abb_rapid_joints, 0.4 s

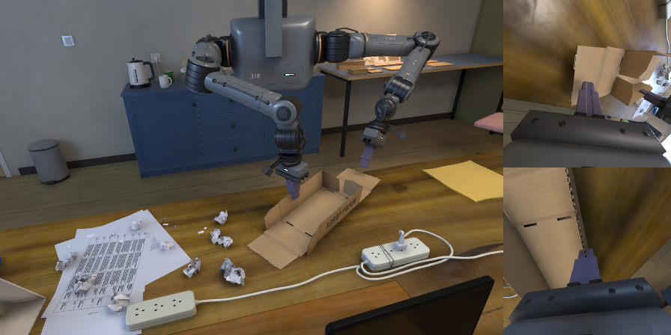R joints 87 2 -107 74 -69 8 29, 483 43 80, -8 10 -99, -72 -69 -1, 2. L joints 88 97 -119 136 -36 -13 -22, 326 310 102, 35 -37 -86, 59 -62 51, 0. Torso joints 390. Base. Camera 1355 -56 624, -89 -3 -45, -2 100 -4
T_ROB_R: MoveAbsJ [87.3,2.2,-107.1,73.7,-68.6,8.1,29.0], vmax, fine, tool0;
T_ROB_R: g_MoveTo 1.9;
T_ROB_L: MoveAbsJ [88.2,97.2,-119.4,135.8,-36.2,-12.6,-21.6], vmax, fine, tool0;
T_ROB_L: g_MoveTo 0.0;
Set_torso [389.9];
Set_base [0.0,0.0,0.0];

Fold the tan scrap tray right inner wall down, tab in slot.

T_ROB_R: MoveAbsJ [87.6,2.0,-107.7,72.4,-68.1,10.3,28.1], vmax, fine, tool0;
T_ROB_R: g_MoveTo 0.0;
T_ROB_L: MoveAbsJ [80.6,99.7,-126.0,130.0,-19.8,-7.8,-35.4], vmax, fine, tool0;
T_ROB_L: g_MoveTo 0.1;
Set_torso [391.0];
Set_base [-0.1,0.0,0.0];
